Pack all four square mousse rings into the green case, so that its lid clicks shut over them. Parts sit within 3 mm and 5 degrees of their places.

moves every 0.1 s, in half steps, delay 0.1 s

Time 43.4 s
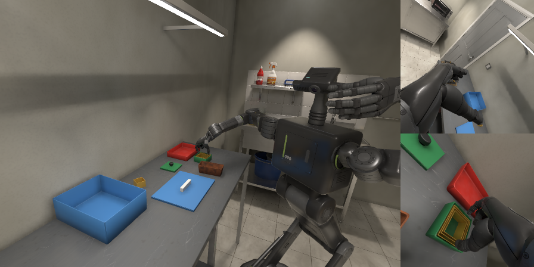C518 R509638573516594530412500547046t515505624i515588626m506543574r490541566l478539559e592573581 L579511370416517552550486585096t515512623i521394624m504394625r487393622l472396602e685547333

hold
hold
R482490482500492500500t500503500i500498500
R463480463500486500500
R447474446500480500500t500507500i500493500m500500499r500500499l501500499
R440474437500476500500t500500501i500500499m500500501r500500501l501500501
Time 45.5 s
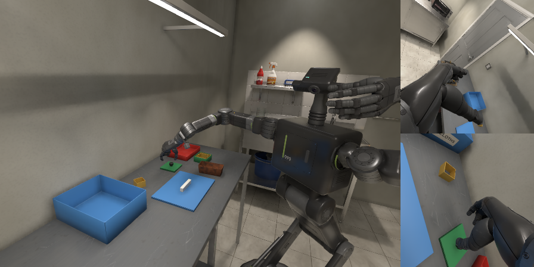C518 R455630519492594533403500476040t515509625i515584625m506543575r490541566l479539560e540570561 L579511370416517552550486585096t515512623i521394624m504394625r487393622l472396602e685547333

R435508435500476500500
R435508435499474502500
R436510433499474502500
R436512433499474502500
R437512436499476502500
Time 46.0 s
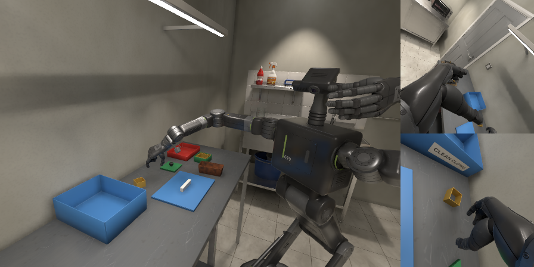C518 R440633503486594530410501457040t515509625i515584625m506543575r490541566l479539560e527571546 L579511370416517552550486585096t515512623i521394624m504394625r487393622l472396602e685547333

R441512440499476502500
R450510449500480500500
R463508463500484500500
R476506476501490503500e486504466
R488502489
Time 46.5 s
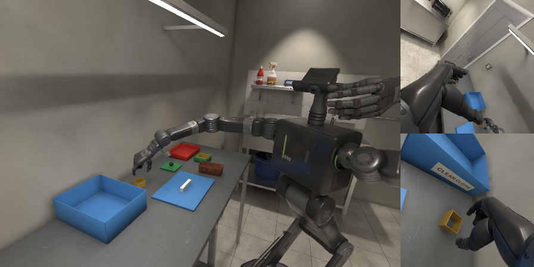C518 R424636487480594526421501439040t515509625i515584625m506543575r490541566l479539560e518575529 L579511370416517552550486585096t515512623i521394624m504394625r487393622l472396602e685547333

R496498495499498502500
hold
hold
hold
hold
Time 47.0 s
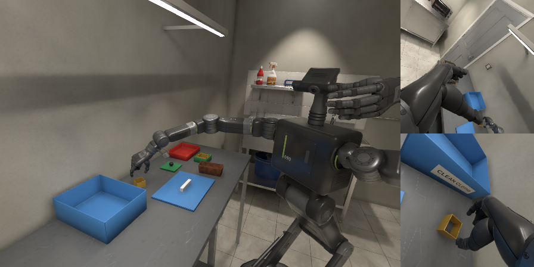C518 R423637486479594526422500437040t515509625i515584625m506543575r490541566l479539560e517575527 L579511370416517552550486585096t515512623i521394624m504394625r487393622l472396602e685547333

hold
R501498503
hold
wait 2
R500520500
R500542500t500502500i500497500
